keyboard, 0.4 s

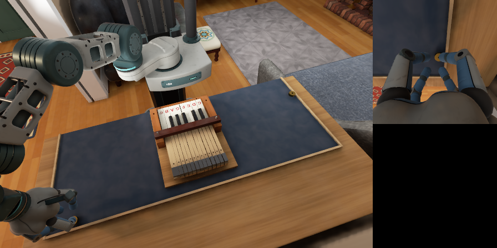R -395 558 65, 1 100 1, -49 1 -87, 35, tips 0 -27 157, 27 0 157, 0 27 157, -27 0 157. Base. Camera 621, -5 83 56, 100 6 0

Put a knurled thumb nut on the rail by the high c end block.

> f5 x1
